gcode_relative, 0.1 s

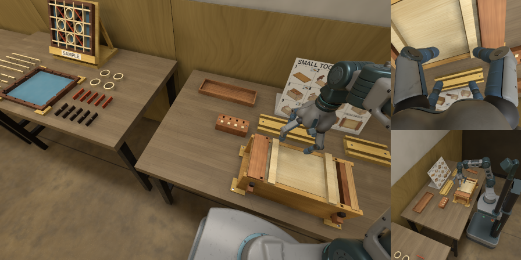R 479 -28 1018, 0 0 -100, 86 50 0, 104, tips 0 -61 158, 61 0 157, 0 61 157, -61 0 157. Base. Head 22 54. Camera 7 191 1543, 54 22 -81, 37 -93 0

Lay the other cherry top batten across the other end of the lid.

G91 G1 X-0.1 Y-0.4 Z-0.1 A0.0 B0.0 C0.0 S104.3
M100 (base) -0.1 0.0 -2.8
